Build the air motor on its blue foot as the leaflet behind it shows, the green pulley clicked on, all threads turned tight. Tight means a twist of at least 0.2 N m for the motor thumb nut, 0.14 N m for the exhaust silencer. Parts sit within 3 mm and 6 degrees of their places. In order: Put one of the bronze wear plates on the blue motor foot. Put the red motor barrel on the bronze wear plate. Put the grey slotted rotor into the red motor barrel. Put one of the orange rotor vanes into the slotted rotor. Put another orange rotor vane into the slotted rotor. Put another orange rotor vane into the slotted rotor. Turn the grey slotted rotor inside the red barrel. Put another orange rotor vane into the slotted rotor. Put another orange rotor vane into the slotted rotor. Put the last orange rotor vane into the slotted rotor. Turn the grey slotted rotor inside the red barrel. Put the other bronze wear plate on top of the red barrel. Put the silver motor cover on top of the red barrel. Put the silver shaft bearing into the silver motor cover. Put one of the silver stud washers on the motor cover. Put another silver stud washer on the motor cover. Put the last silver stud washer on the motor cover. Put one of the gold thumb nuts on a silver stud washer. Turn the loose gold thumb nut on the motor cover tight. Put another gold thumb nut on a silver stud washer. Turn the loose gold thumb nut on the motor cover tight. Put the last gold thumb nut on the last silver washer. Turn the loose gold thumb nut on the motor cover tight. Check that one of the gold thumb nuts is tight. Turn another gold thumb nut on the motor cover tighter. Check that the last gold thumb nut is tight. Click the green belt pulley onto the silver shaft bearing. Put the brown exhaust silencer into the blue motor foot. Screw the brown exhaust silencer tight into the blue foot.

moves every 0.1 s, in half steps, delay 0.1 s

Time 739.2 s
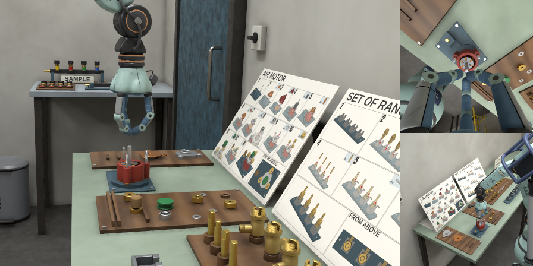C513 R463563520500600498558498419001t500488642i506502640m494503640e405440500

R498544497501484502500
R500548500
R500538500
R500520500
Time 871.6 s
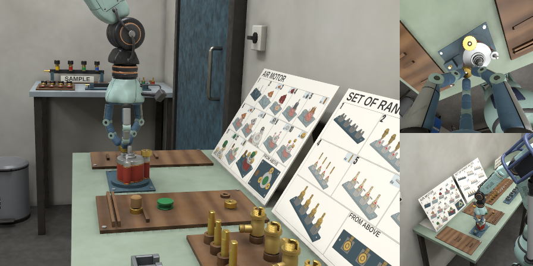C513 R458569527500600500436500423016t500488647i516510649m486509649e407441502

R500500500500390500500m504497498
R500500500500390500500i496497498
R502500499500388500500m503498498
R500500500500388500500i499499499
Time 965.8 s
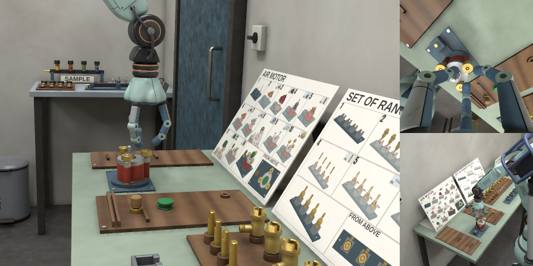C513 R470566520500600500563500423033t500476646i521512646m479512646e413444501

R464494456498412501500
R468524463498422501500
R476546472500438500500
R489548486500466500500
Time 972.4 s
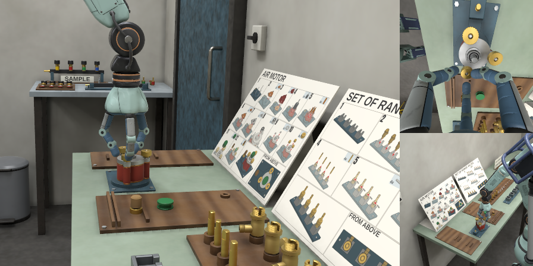C513 R462572509501600500598499480029t500475647i515510642m479512647e409442498

Rt500497500i549517506m497501500
Ri508503500
Ri499500499
Ri493501499m499501500
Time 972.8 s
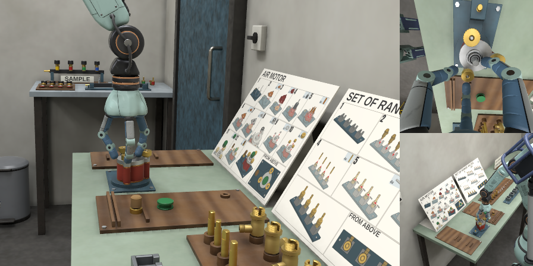C513 R462574510501600500598499480050t500473647i543514649m477513647e410442498

Ri491498499
Ri489498499
Ri488501499
Ri491499499
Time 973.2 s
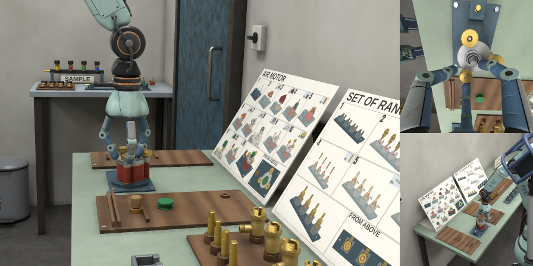C513 R462574510501600500598499481045t500472647i534513648m476514647e411442498

Ri494501499
Ri497500499
hold
Rt500512500i489494500m511494500
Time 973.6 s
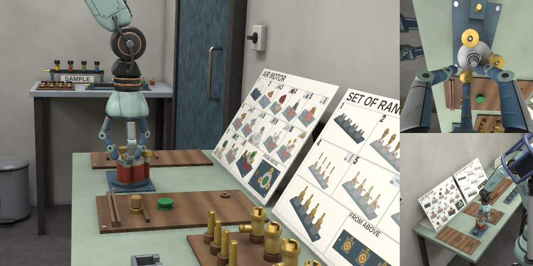C513 R462574510500600500598500481040t500472647i525514647m476514647e411443498

hold
Rt500506499i495497499m505497499
Rt500508496i489494494m511494494
Rt500516491i480489487m520488487
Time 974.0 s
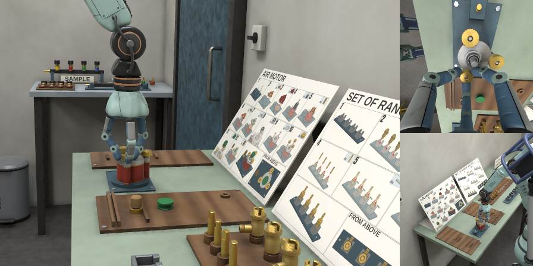C513 R462574510500600500598500481023t500481647i517510647m483510647e411443498

Rt500524486i472484480m528483479
R500498500500502500500t500529482i467481473m534481472
R500498500498508501500i467480473m534481472
R500498500498514501500
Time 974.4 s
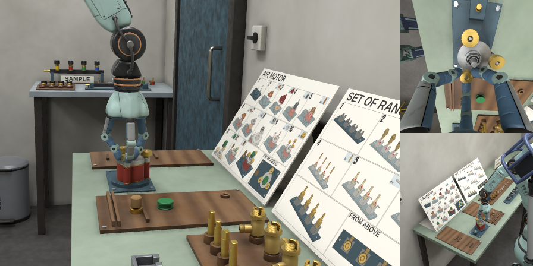C513 R462574510500600500598500480019t500483645i515509645m485508645e411443498

R500496500500516500500m534480472
R500496500500516500500t500528482
R500498500500514500500
R501498502500514500500
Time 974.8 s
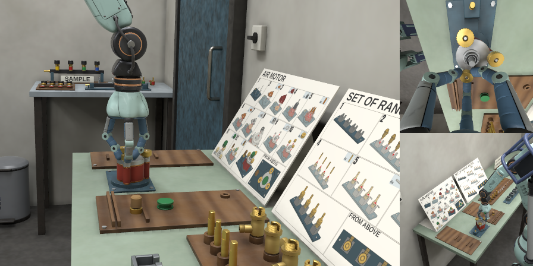C513 R462574510500600499595500469018t500483645i516508645m487510645e412443498

R501496502500516500500i465483472m531478472
R501496502500516500500
R501498502500516500500
R501498502500516500500
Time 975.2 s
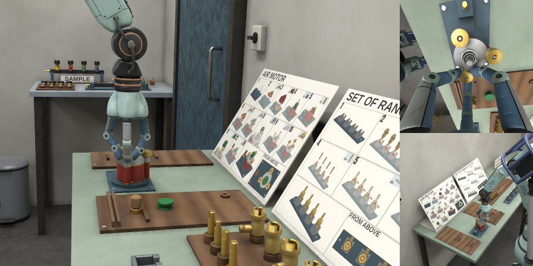C513 R462574510499600499591500459018t500483645i517506645m487510645e412443498

R501496502500516500500i463485472m529476473
R501496502500512500500
Ri462487472m528474473
hold
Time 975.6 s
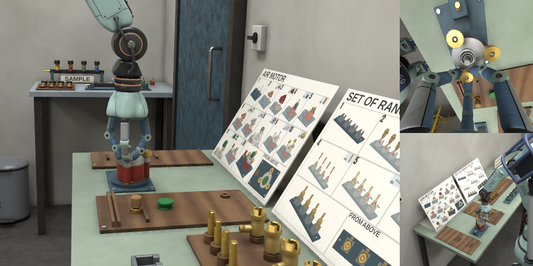C513 R462574510499600499587500450018t500483645i518505645m488511645e412443498

hold
R501498502502510499500
R501498502502516499500i461488472m527473473
R501496502500512500500
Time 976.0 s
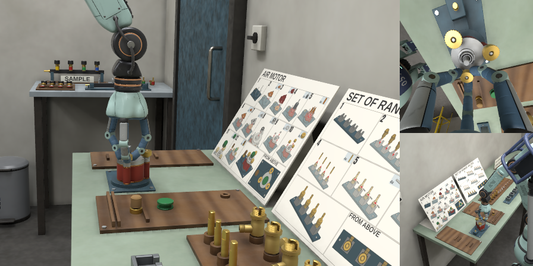C513 R462575510499600500584500446018t500483645i518505645m489511645e412443498

Rt501528482i461489472m526472473
hold
hold
R501496502499484498500t500515492i479492488m516485488
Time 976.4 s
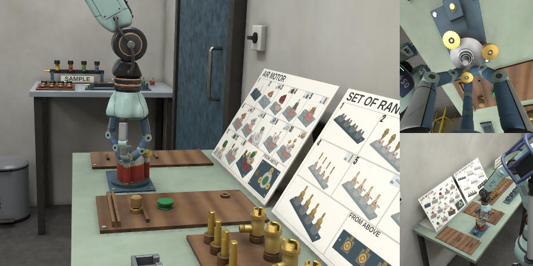C513 R462574510499600499583500444018t500483645i518505645m488511645e412443498

R501496502499468498500t500501500i499500500m501500500
R501496502500476500500t500498500i502501500m499501500
Rt500496500i503501500m497502500
R501498502500498500500
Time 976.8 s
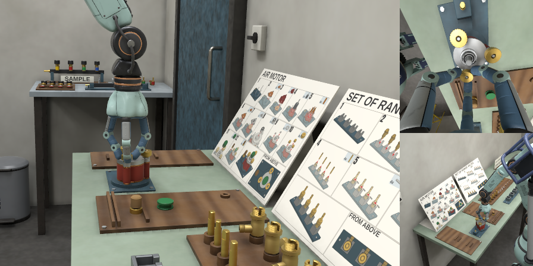C513 R462574510500600499591500458024t500480646i519507646m486512646e411443498

hold
hold
hold
R500482500t500494500i505505500m492503500
R502466496t500493501i505506501m491502501
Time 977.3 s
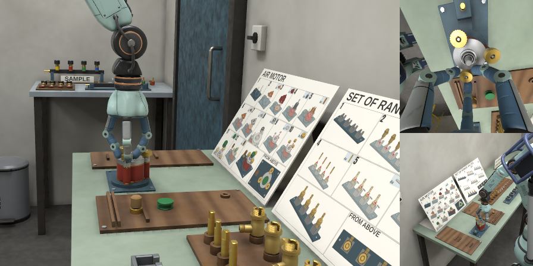C513 R462574510500600499591500458027t500478646i521507646m484513646e411443498

R515466479500498500500t500494501i504506501
R532476457500496500500m496500501
R554486434500490500500t500498500i501502500m498500500
R568496419500482500500m498500500
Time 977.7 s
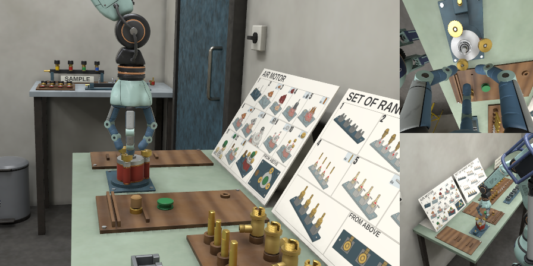C513 R466567506500600499591500459041t500471647i525513647m476515647e408441496

R572506411500478500500
R567520414500476500500i500501500
R556546426497478499500
R544566445499484498500
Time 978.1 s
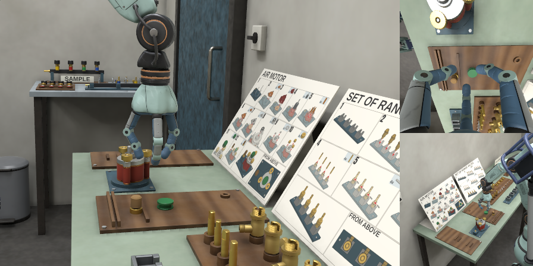C513 R481568487499600500597501474044t500470646i526514647m474515647e419446491

R526566470499490498500
R510548489
R501526497
hold
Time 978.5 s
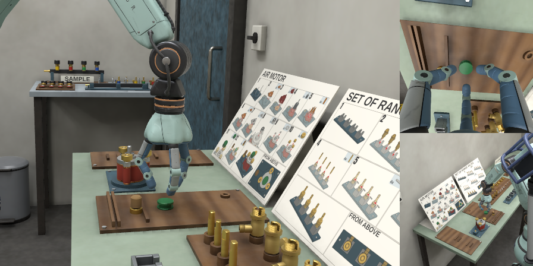C513 R487581480499600500598500482044t500470646i526515647m474515647e430454487

hold
hold
R498518501
R497532499
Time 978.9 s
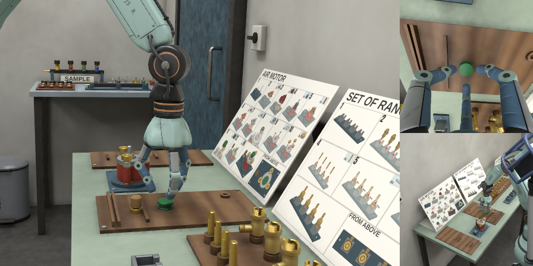C513 R487582480500600499598500482044t500470646i526515647m474515647e431454487

R497536499
R499528498
R500516500
R500504500
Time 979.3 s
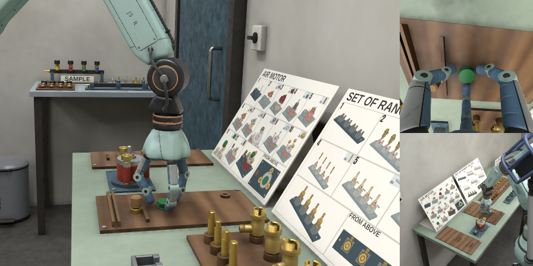C513 R486589479500600499598500482044t500470646i526515647m474515647e434457487

hold
hold
Rt500506500i496497500m505497500
Rt500512500i490494500m510494500
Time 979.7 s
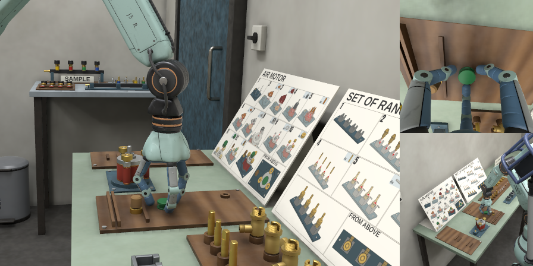C513 R486589479500600499598500482044t500470646i525515646m474515646e435457487

Rt500512500m510494500
Rt500502500i498499500m502499500
Rt500504497i493496496m508496496
Rt500510494i486492492m515492492
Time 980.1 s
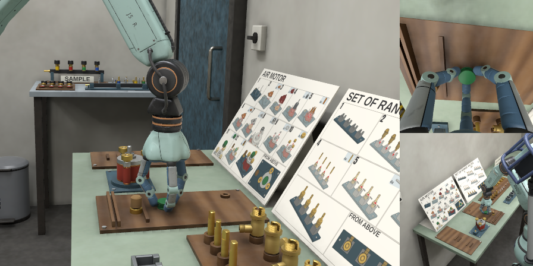C513 R486589479500600499598500482030t500478647i521512647m479512647e434457487

Rt500514493i482490490m518490490
hold
hold
R501484502t500511495
R501466502
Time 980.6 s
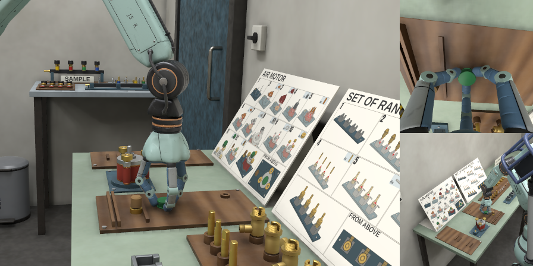C513 R486589479500600499598500482026t500480645i519510645m482511645e435458487

R497442507500496500500
R489426516500494500500
R479418534500490500500
R467424553501486502500
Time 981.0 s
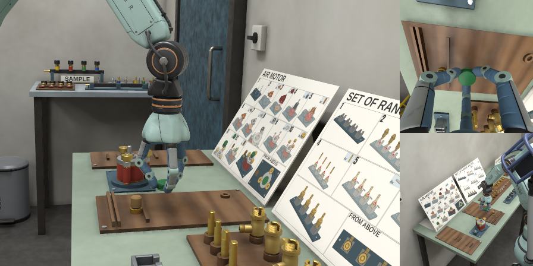C513 R486578481500600499599499484026t500480645i519510645m482511645e427451488

R457446571501482502500
R451466584498482501500
R448484591498482501500
R447498589501482502500
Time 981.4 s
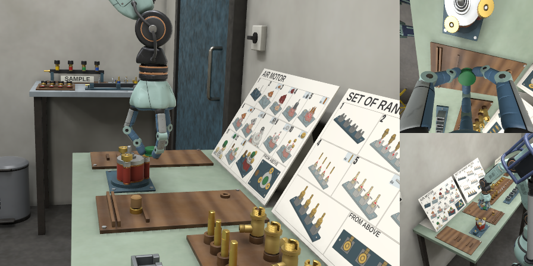C513 R476565496500600499600500496026t500480645i519510645m482511645e413443494

R449504585503486501500
R454506578503490501500
R463508558
R478510537501498502500
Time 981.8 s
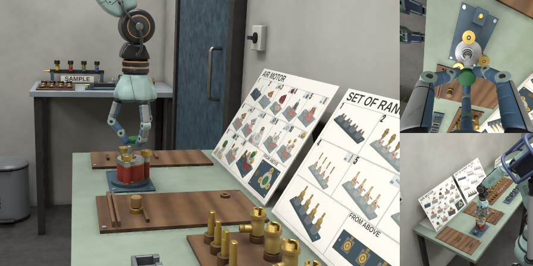C513 R465565514501600499600499507026t500480645i519510645m482511645e407441498

R490508518
hold
hold
hold
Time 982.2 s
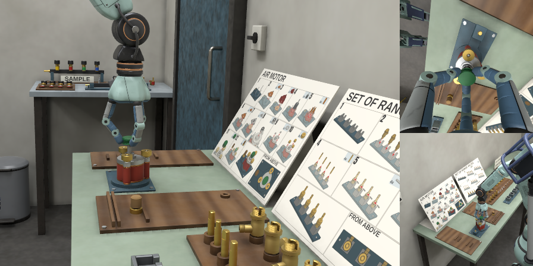C513 R462567519500600499600500508026t500480645i519510645m482511645e407441500

R502504499
R502508499
R500510500
R500508500
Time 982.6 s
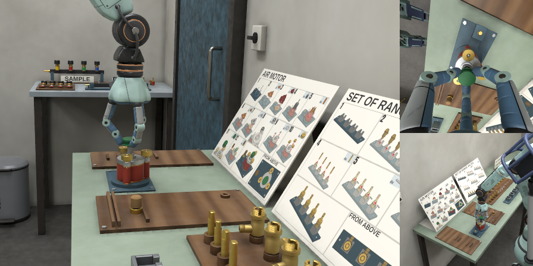C513 R462568519500600499600500508026t500480645i519510645m482511645e408441500

R500508500
R500510500
R500510500
R500508500
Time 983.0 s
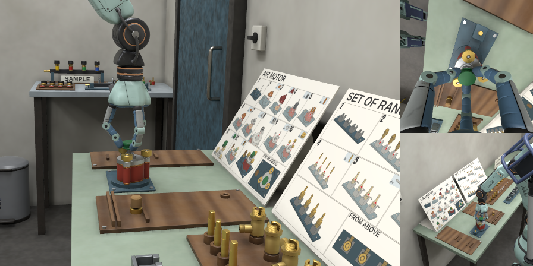C513 R462570519500600499600500508026t500480645i519510645m482511645e409442500

R500506500
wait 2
Rt500520489i473486483m526485483
R500506500t500531480i462479469m537478468
R500510500i462479468m538478467
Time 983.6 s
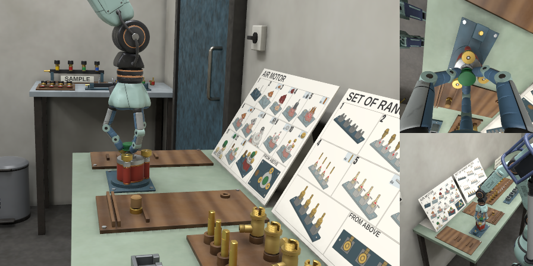C513 R462571519500600499600500508024t500481645i518510645m482510645e410442501

R500514500
R500518500m537479469
R500524500t500530480m538479468
R500526500
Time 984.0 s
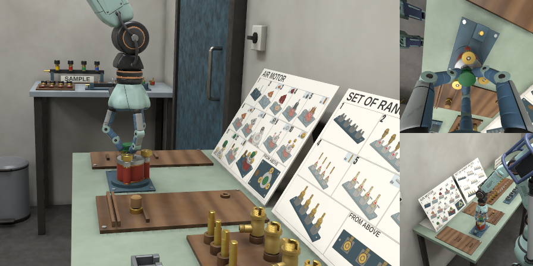C513 R462571519501600499600500508023t500482644i517510644m482509644e410442501

R500528500
R500522500
R500514500
R500506500
R500500500
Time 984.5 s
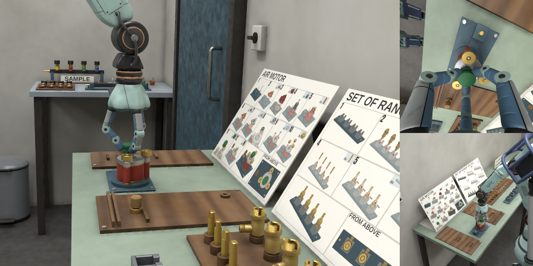C513 R462571519501600499600499508023t500482644i517510644m482509644e410442501

R500498500
R500496500
hold
hold
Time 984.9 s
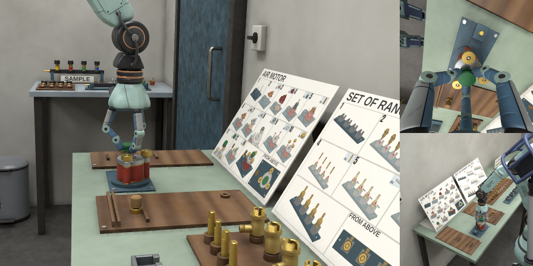C513 R462571519500600499600500508023t500482644i518510644m482510644e410442501

R500498500t500516492i479488487m522488487
R500500500t500501500i499500500m501500500
Rt500498500i501501500m499501500
Rt500497500i503502500m497502500
Rt500492500i506504500m493504500
Rt500489501i509505501m491505501
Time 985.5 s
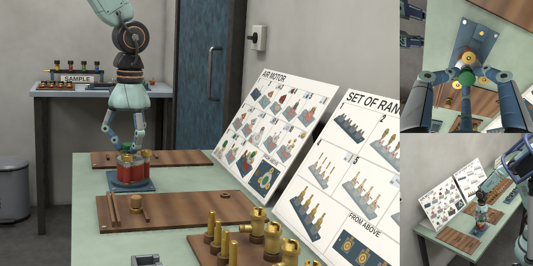C513 R462571519500600499600500508031t500478645i521512645m479511645e410442501

Rt500490502i507504502
Rt500495501m496503501
Rt500499501m499501501
hold
R500498500t500504500i496498500m504498500
R500482500t500504500m504498500
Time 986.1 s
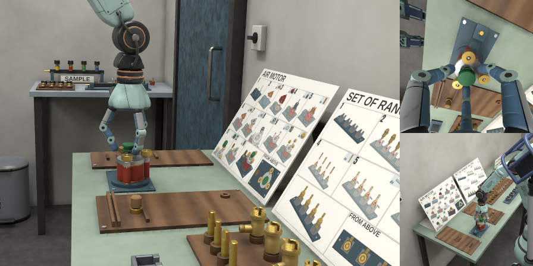C513 R462571519500600499600500508050t500467646i528516646m471516646e410442501

R501466497t500505500i496498500m504498500
R503458486500496500500t500504500i496498500m504498500
R507460470500490500500t500504500i496498500m504498500
R514468442500468500500t500501500i499499500m501500500
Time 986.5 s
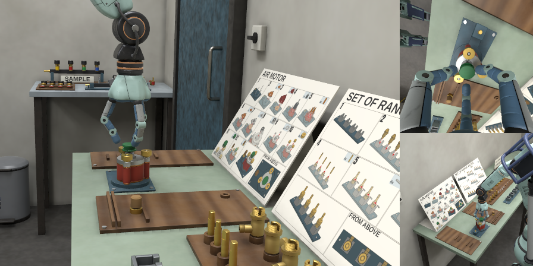C513 R462565518500600499600500509039t500473646i524514646m476514646e406440499

R518482419500446500500t500508497i490494496m509495496
R521490408500426500500t500501500i499499500m501499500
R521496405498410501500t500506498i492496497m508495497
R520502410498404501500t500497502i503502502m497502502
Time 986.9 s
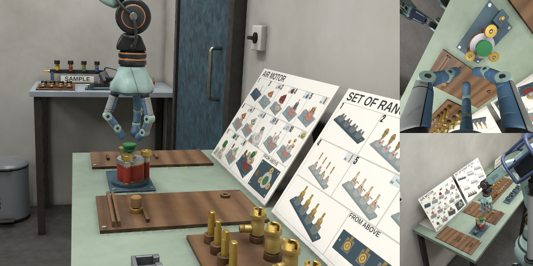C513 R466560502500600500589500546026t500479645i518510645m482511644e403439494

R520508410497402499500m498501502
R520520410499406498500m496502502
R518536414500414500500
R515556432497434499500
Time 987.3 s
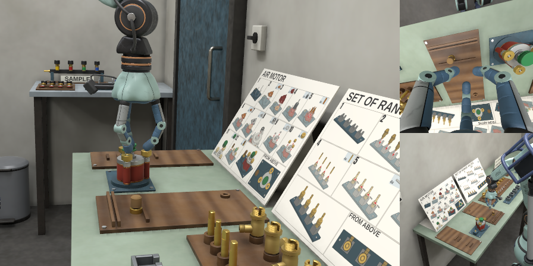C513 R471562482500600500537500593031t500476647i520511646m480511646e408440489

R512568455497456499500
R505560478497476499500
R500544493
R499524498
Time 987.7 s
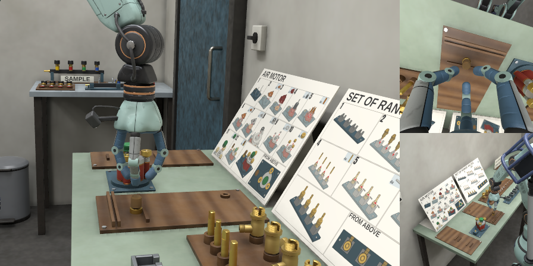C513 R473574471500600500501500600032t500476647i520512647m479512646e419446485

hold
hold
hold
R499516503
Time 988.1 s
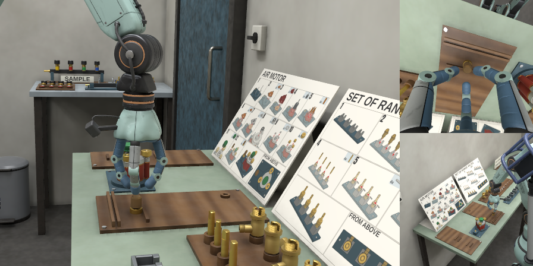C513 R473577471500600499501501600032t500476647i520512647m479512646e421447485

R498534504
R499538503
R500530500
R498518501
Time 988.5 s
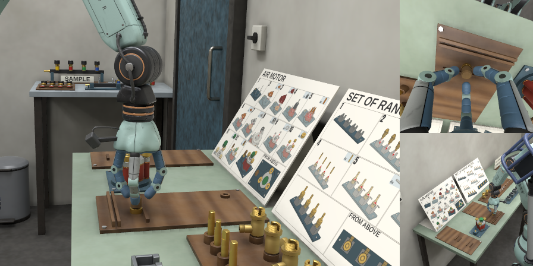C513 R473584472500600499501501600032t500476647i520512647m479512646e424449484

hold
R500500500
hold
Rt500506500i496497500m505497500
Rm509495500
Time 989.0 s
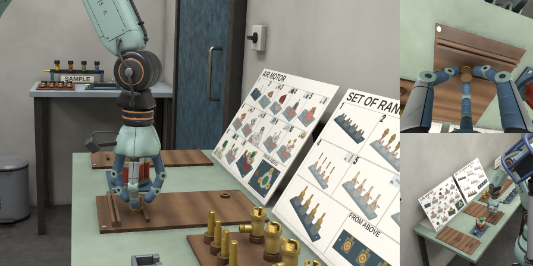C513 R473585472500600499501501600032t500476647i520512647m479512646e426451484

Rt500506500i495497500m504498500
Rt500506500i495498500m505497500
Rt500503500i497499500m501500500
Rt500505497i493496496m507496496
Rt500509494i487492492m513493492
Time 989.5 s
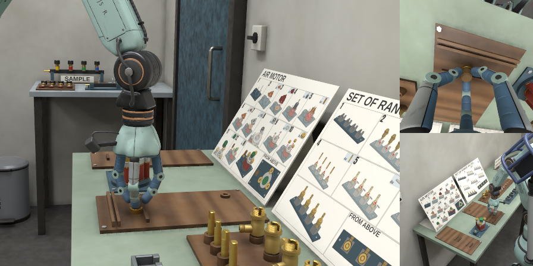C513 R473585472500600499501501600019t500483648i516509647m485508647e426451484

Rt500509495i488493493m512493493
Ri489494494
Rm510494495
hold
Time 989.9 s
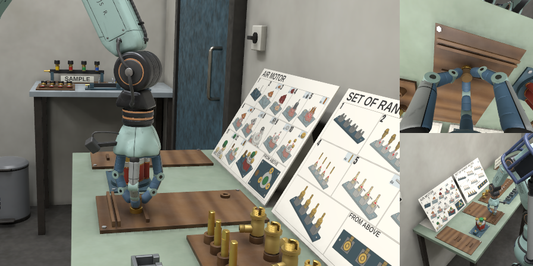C513 R473585472500600499501501600017t500483646i515508646m487507646e426451484

hold
R500484500
R500464500
R499440506500494500500
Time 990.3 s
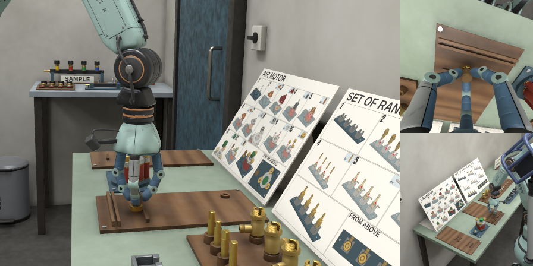C513 R473583472500600499501501600017t500483646i515508646m486507646e425450484

R496420517501486502500
R493412535501474502500t500509496i488493494m513494494
R488416554500462500500t500511495i486492492m514493492
R484430573500450500500t500512494i485491491m516492491
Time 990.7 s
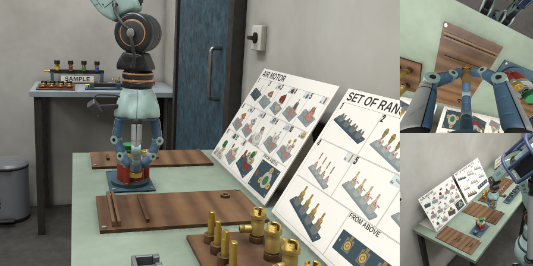C513 R472566477500600499487501599017t500483646i515508646m487508646e413443487

R480446590501440502500
R479466600501434502500
R478480605501428502500
R477492608501426502500
